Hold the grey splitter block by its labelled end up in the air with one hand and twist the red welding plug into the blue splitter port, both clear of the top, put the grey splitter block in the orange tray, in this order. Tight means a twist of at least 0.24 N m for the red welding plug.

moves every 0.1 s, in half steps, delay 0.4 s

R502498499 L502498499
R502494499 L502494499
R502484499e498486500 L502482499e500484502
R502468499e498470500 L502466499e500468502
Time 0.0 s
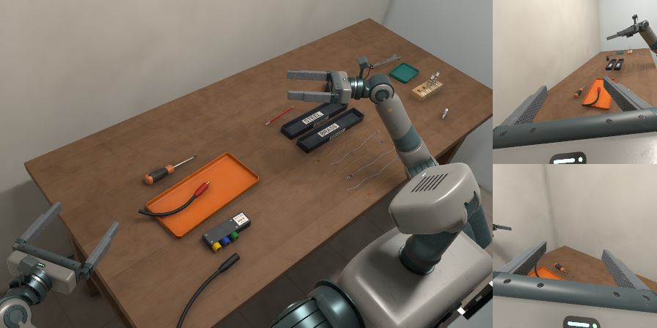C547 R548694520401509507508520598128e668750492 L430705401528514595596503471128e460748291

R504452499e498454500 L502450499e498452501
R504440499e497444503 L504438499e496442501
R504434501e495440505 L504434499e494438501
R502438500e495442503 L502438500e496440501
R502442499e496446501 L502442499e498444501
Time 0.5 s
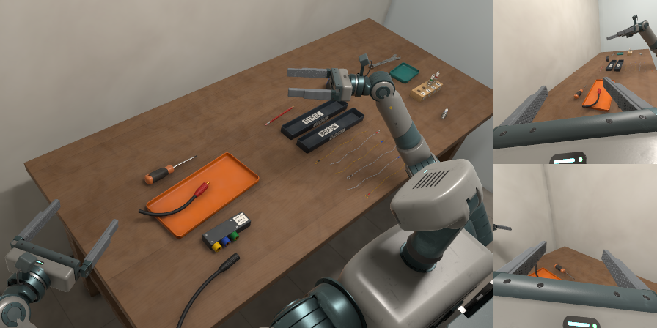C547 R547691519401509507508520598128e668748493 L430702401528514595596503471128e460746291

R502444499e498448500 L502444499e500446502
R502444499e498446500 L502444499e500446502
R502444499e498446500 L504444499e500446502
R502444499e498446500 L502444499e500446502
R504444499e498446500 L502442499e498444501
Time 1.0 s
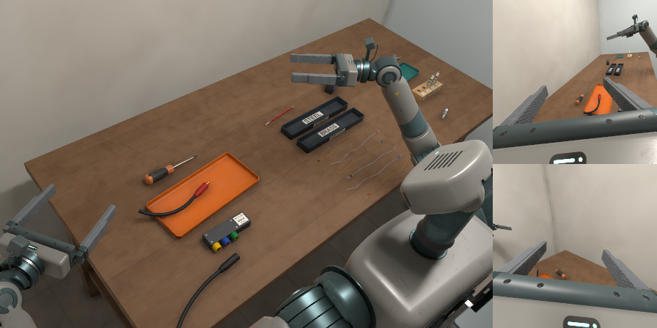C547 R548678520401509507508521597128e667736493 L430689401529514595596503471128e459733291

R504448499e498450500 L502448499e500448502
R504458499e501456496 L504458499e501456502
R502474499e501472494 L504474499e503472503
Le501486502
hold
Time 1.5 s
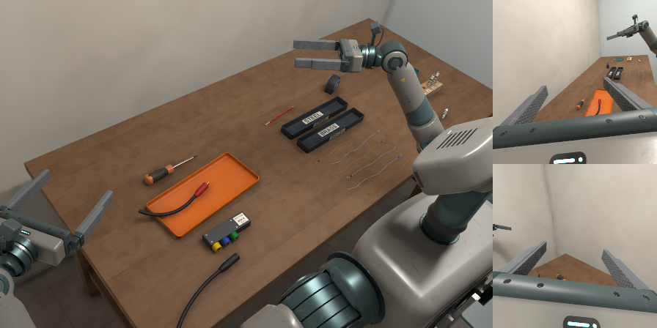C547 R548666520401509507508520598128e667724493 L430677400528514595596503471128e459722291

hold
hold
hold
R498524481503494495460 L518520519495502503460
R494550464507486489460 L532546538491504504460
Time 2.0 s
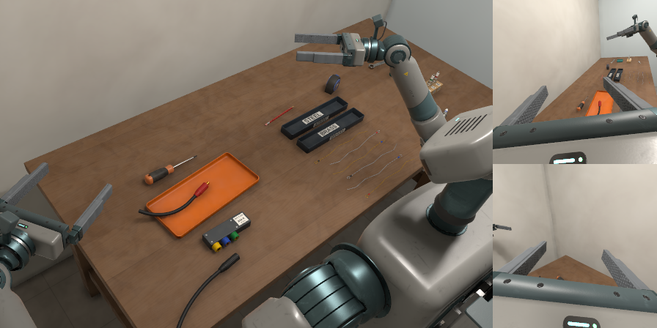C547 R548662519401509507508520598128e668718492 L430673400528514595596503471128e460716291

R490576448510480484460 L546570556486508507460
R487584443512478482472 L551578561484508507460
R486594437513476478500 L556584567482508508460
R485598433513474478500 L558588569482508508488
R486600429514474477500 L559592572482510508500
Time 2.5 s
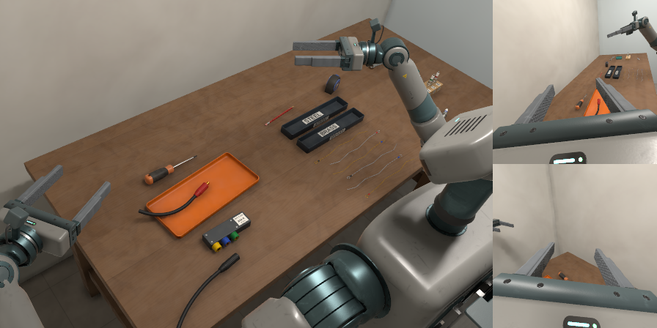C547 R547667516401513502505518598083e668719492 L433678405530518594595504469086e460716292

R486602429514474477500 L559592572482510508500
R487602431514474477500 L561594574482510508500e488514549
R487602433513472478500 L561592572482508508500e491518557
R489602434514472477500 L561592572482508508500e493524564
R489602434514472477500 L559592572479508509500e494524570
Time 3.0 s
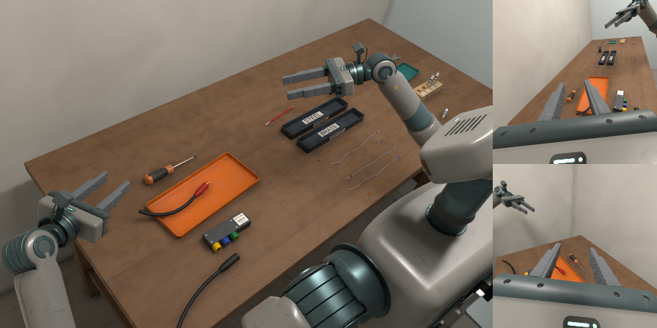C547 R543688502405529487489508599064e669722489 L445697420535532588592504462045e459717295

R489600432514474477500 L559592572479508509500
R489600432514474477500 L559592572481508510500
R489600434514474477500 L559592572482510508500
R491600434514474477500 L559592572482510508500
R489600436514474477500 L557592571482508508500
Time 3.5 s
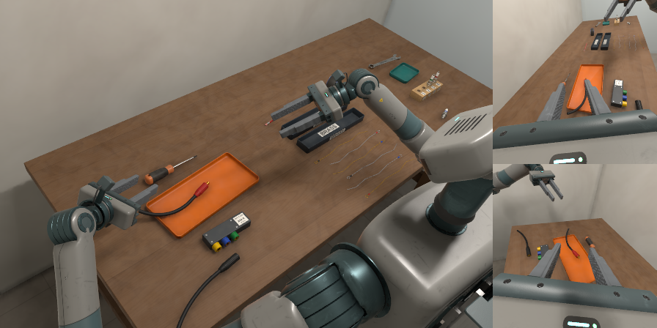C547 R540711488416546472470502595064e667725488 L457718436538546580589504455045e457721307

R491600434514474477500 L557592571481508510500
R489600436513474478500e447524491 L558590569481508510500
R488596438513476480500 L556586569482508508500
R483590442510480484500 L551580563486506507500
R479582450508486485500 L546572558488504505500
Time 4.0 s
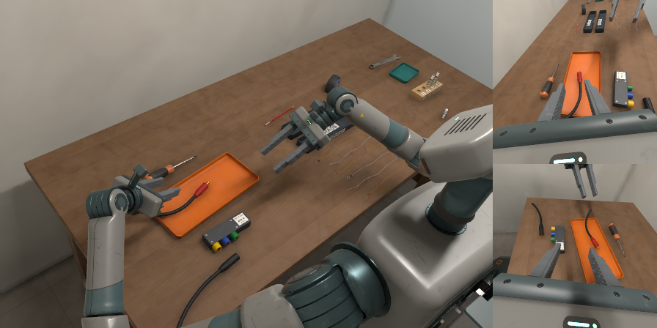C547 R537734473432563463452499588064e659728488 L470739452541559570586502448045e458728325

R473572457506490491500 L541564551
R470562462 L535552545495502503500
R472552469502498499500 L529544536
R475540474 L522534530
R483524484 L516520518
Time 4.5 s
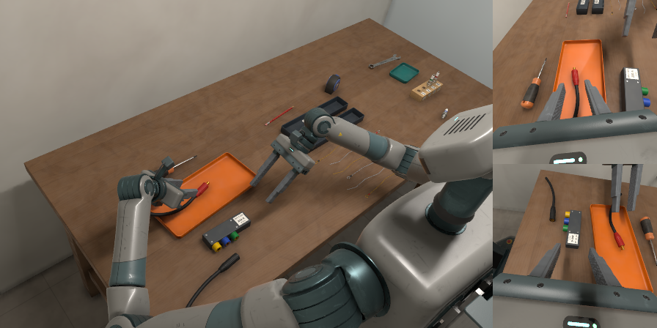C547 R533754461447574459439500579064e649733485 L481757467541568560583500444045e462734343

L506508508
hold
hold
hold
R502498500
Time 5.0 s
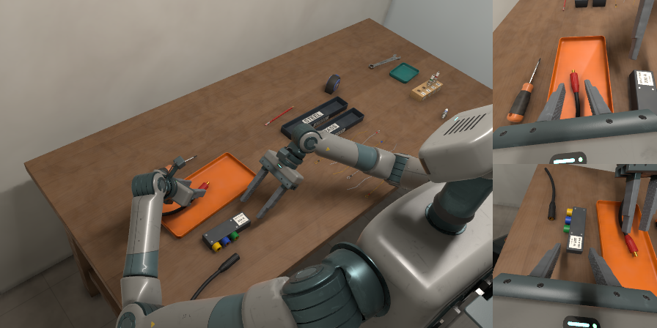C547 R527764455449575459437500578064e643738481 L486766474541570559582500443045e467738352

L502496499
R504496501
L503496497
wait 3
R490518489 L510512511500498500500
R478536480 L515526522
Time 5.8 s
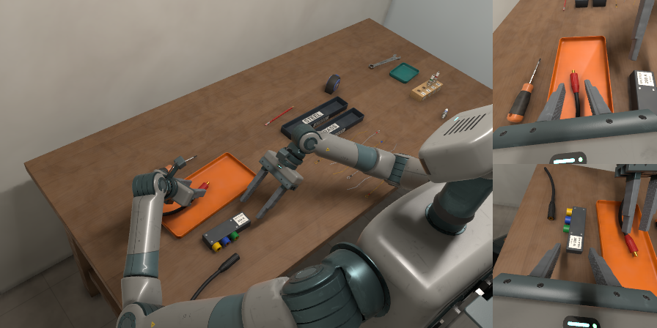C547 R527764455448575459437500578064e643738481 L486766474541570559582500443045e467738352

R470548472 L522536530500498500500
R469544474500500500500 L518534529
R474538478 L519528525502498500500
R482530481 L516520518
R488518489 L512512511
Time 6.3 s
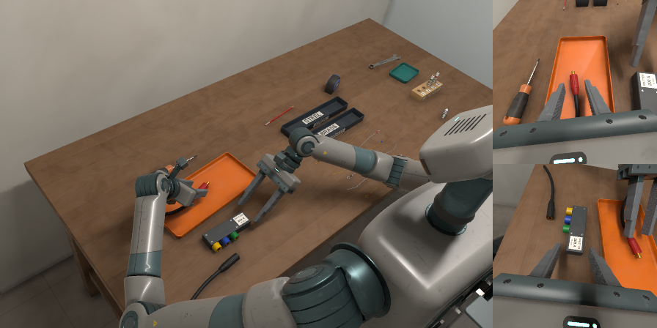C547 R525768454449575459437500578064e642740480 L488768476540570559583500444045e468739353

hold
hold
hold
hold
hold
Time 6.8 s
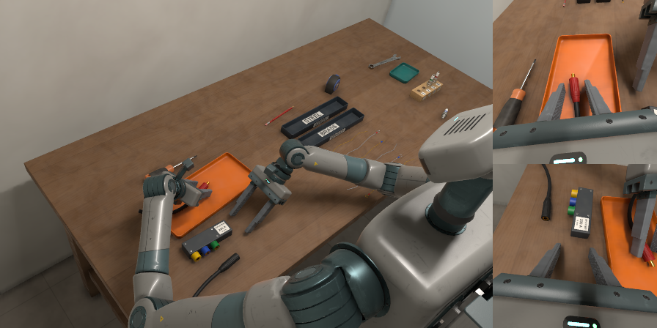C547 R520775450449575459437500578064e638743476 L491774481540569560583500444045e472742357

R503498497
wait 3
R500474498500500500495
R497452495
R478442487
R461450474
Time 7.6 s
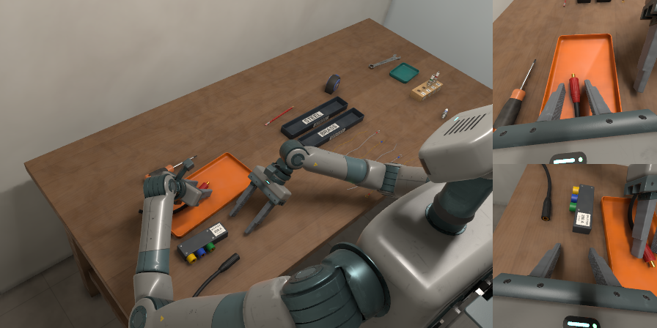C547 R520775449449575459437500578064e637744475 L491774481540569560583500445045e473742357

R443468462e429500487
R434484458500502500500e425504478
R434502458
R443516462
R463530475
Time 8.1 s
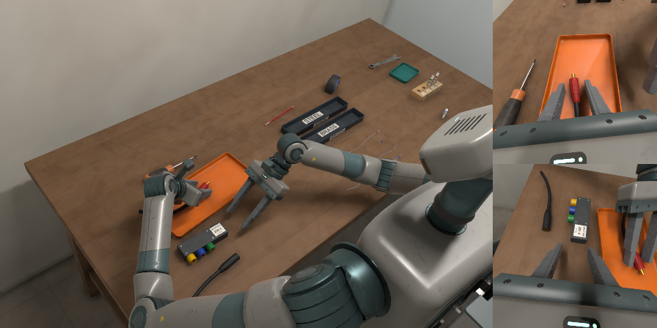C547 R516766447449575459437500578059e633741477 L491774481540569560583500445045e473742357

R481538485
R495540495
R501534496
R502522499
R502510500
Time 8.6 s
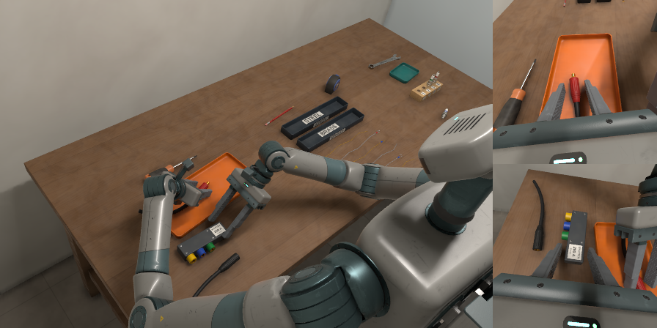C547 R503769439449576459438500578059e619743472 L490774481540569560583500445045e473741357

hold
hold
hold
R502498499500500500460 L502498500500500500460
R502498499500500500460 L502498500500500500460
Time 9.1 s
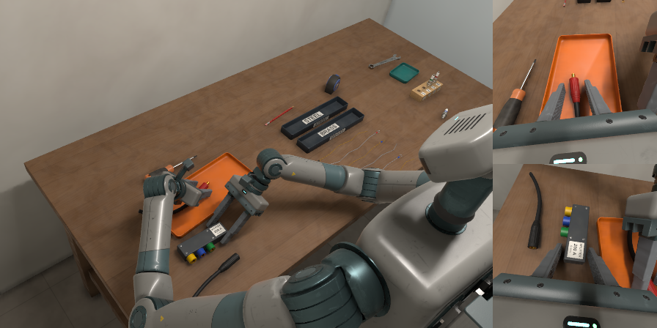C547 R503775439448575459438500578059e620745470 L491774481540569560583500445045e473741357

R502498499500500500460 L502498499500500500473
R502498499500500500490 L502498499
R502498499500500500490
R502498499500500500490
R502496499 L502496499
R502492499 L502492499
R502482499 L502482499
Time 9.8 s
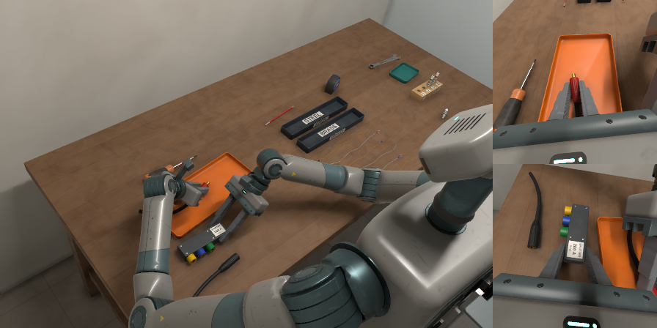C547 R503775439448575459438500578045e620745470 L490774481540569560583500445020e473741357

R502468499 L500468500
R500450500 L501448496501504502500
R500434502 L500428492503508505500
R500432508495502503500 L501412480508520510500
R501442513491504502500 L498404467516536518500
R502458519489506502500 L494406455521548524500
R502468519489508502500 L494408449525556526500
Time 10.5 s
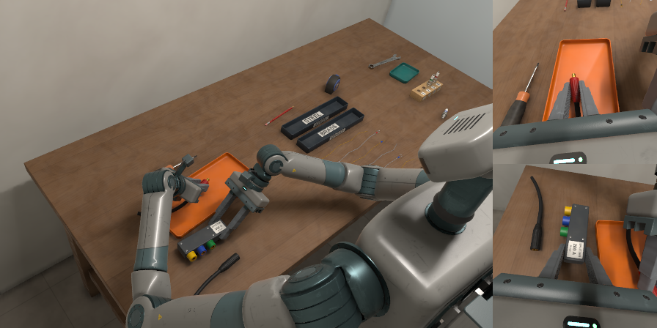C547 R503770439449576460438500579045e619743471 L490768481540569560583501444020e471740357

R499470520489508502500 L494408447527556527500
R499470520489508504500 L492410447527556527500
R499472520491506504500 L494414449525554526500
R500474518491506502500 L493422453523550526500
R500476516491506502500e498500501 L496430458519546523500
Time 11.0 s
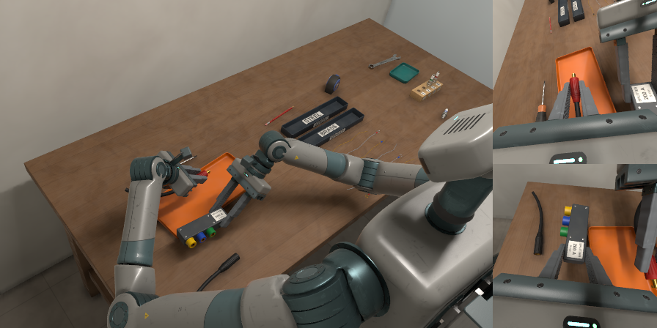C547 R503760442447574458441504581045e618740475 L489749473547568556561521424020e463732355

R503478515493506503500 L495438462518540519500
R502482511493504503500 L495448468515534516500
R502482509495504503500 L496456472513530513500
R503486507496502501500 L499466479510522511500
hold
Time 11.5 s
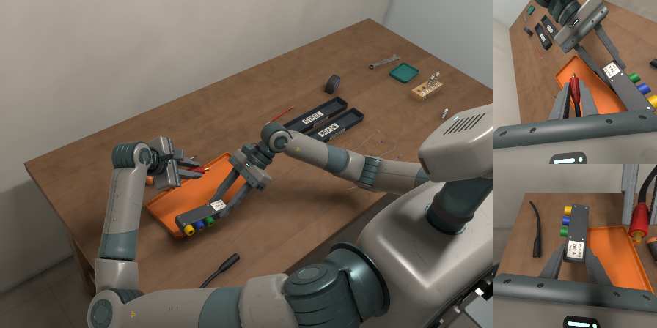C547 R502755446445570455445509583045e618739476 L487732463554568549524544413020e455722352

hold
hold
hold
hold
hold
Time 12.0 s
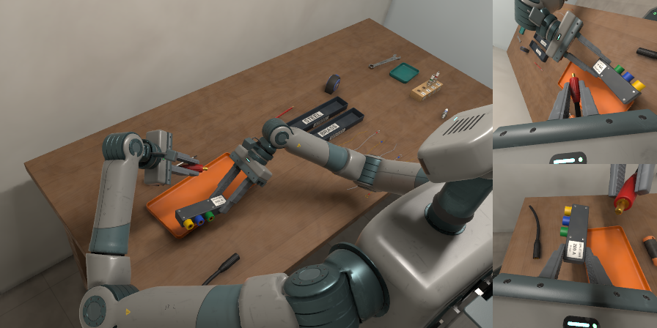C547 R502753448444569455447512584045e618738477 L486725458557569545505552415020e452717352

L504496499
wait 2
R501494504495502503500 L502496499509506512500
R499494512489506502500 L500496498519512525500
R497492520485508501500 L497494497529520536500
R497492522484510500500 L495492497533524543500
R494492523482512500500 L495490497536526546500
R494494525482512500500 L495490497538526548500
R494492525480512499500 L495490497540528548500
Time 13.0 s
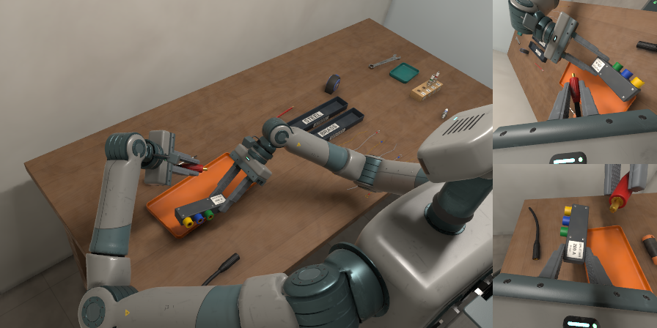C547 R501753449443568454448514584045e619739477 L486724458553570547497557418020e452717351

R494492525482512500500 L494492499540528548500
R494490525482512500500 L494492499540528548500
R496490526482512500500 L496492501538528548500
R496490524480512499500 L494490501540528548500
R496490526480512499500 L496492501540528548500
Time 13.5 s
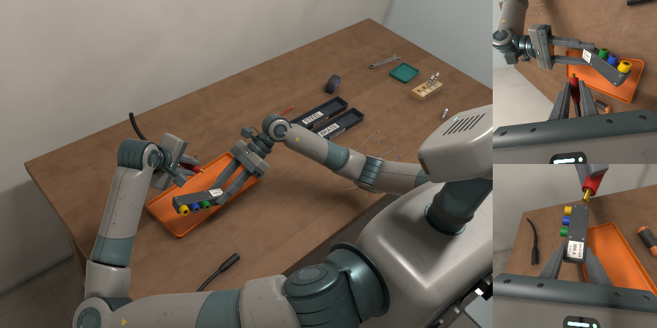C547 R500752455440562449456527586045e619739476 L484723457538572558459570441020e451717345

R494490525482512500500 L494492501540526548500
R494490525482512500500 L496492501540526548500
R494488523482512500500 L498492501540526548500
R496488524482512500500 L498492501540528548500
R494488523481512502500 L497494503540528548500
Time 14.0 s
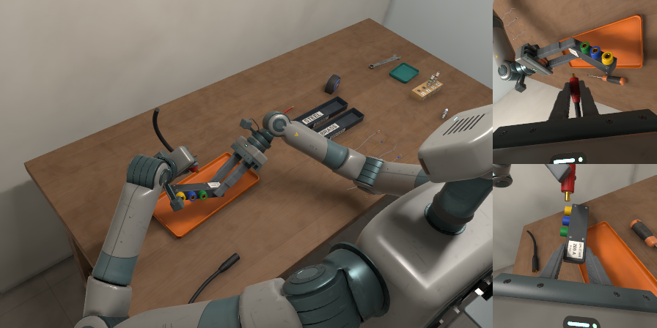C547 R498751461436556447464540584045e619740476 L482722458527564572426561473020e451718337

R494488523481512502500 L497494503540526548500
R494488523480512499500 L499496504540526548500
R496486524480512499500 L500496502540526548500
R496486526482512500500 L498496501539528550500
R496486524482510500500e489502493 L499496504540528548500
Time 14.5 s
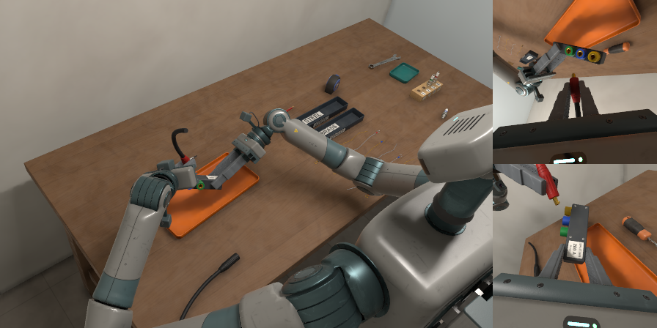C547 R496749466432549445472552581045e619740475 L480721458522550584406533506020e453721326

R495486521482510500500 L499498504538526548500
R495486521482510500500 L501498504536524546500
R497486520484510500500 L500500502533522543500
R498486518485510501500 L500500502530520538500
R498488516487508501500 L501506506526518531500
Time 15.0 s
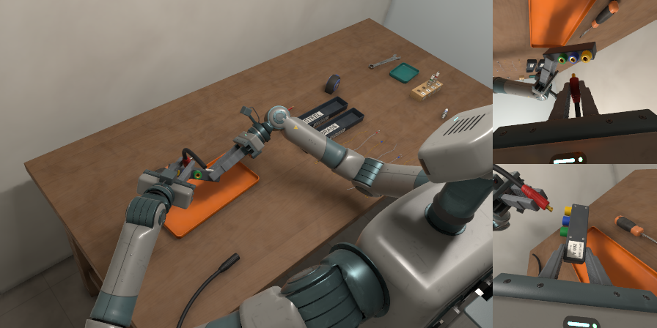C547 R495747471428542445480563575045e618741475 L480720459526532591405491530020e454721316

R499490512491506502500 L501512513521514525500
R500492508493504503500 L500518518514510518500
L499520522
L500514516
L503506507
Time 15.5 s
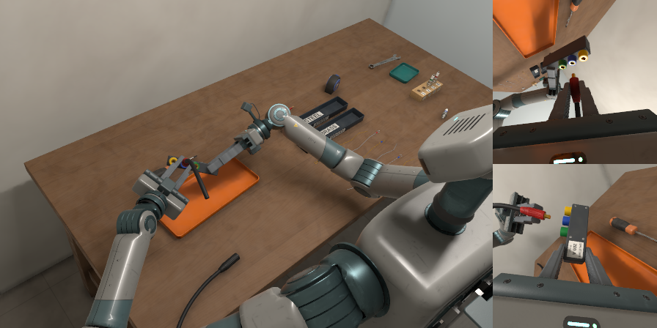C547 R493745476425537445486572568045e617741474 L479722460533519592418458538020e454719313

hold
hold
hold
hold
hold
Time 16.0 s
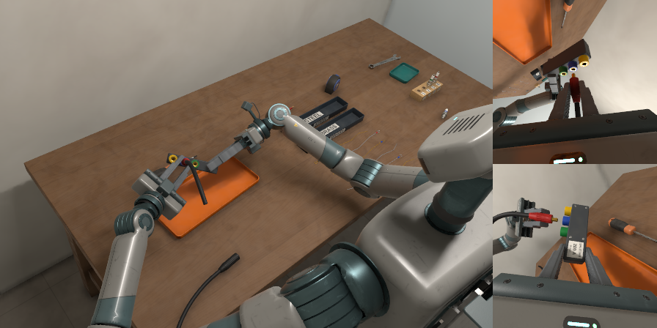C547 R493745477424536446487573567045e617741474 L478725464535517592422451539020e457725317

R504494499
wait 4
L503500503
L503502507
L502504509500502500500
L502504509
L500504508
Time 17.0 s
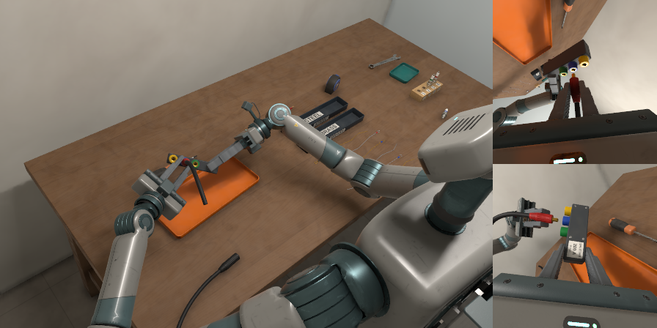C547 R493745477424536446487573567045e618741474 L478725464535517592422451539020e457725317

L500506508
L502506509
L503506507
L503506507
L501506506
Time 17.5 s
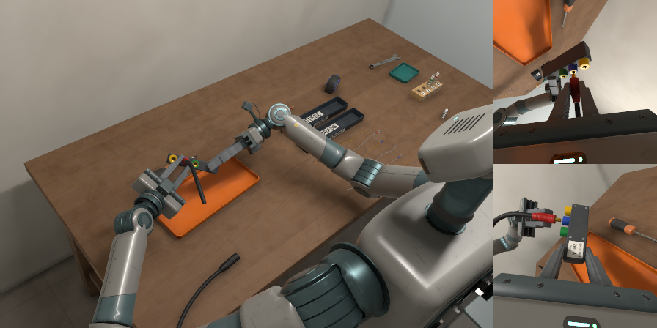C547 R493745477424536446487573567045e617741474 L478726466536517592422451539020e457726319

L500506508
L500506508
L502506509
L503506507
hold
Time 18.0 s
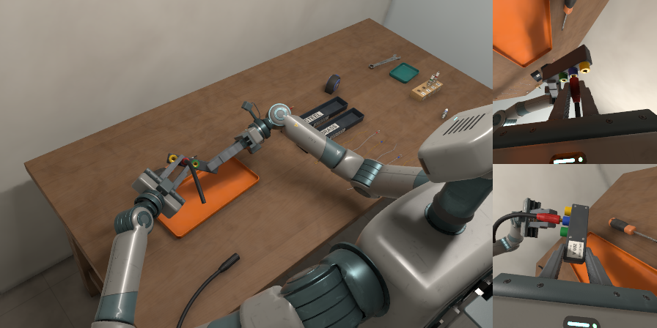C547 R493745477424536446487573567045e618741474 L478728467536517592422451539020e458728321

L501502502
L501502502500498502500
hold
hold
R503492495500496502500 L501500502498504508500
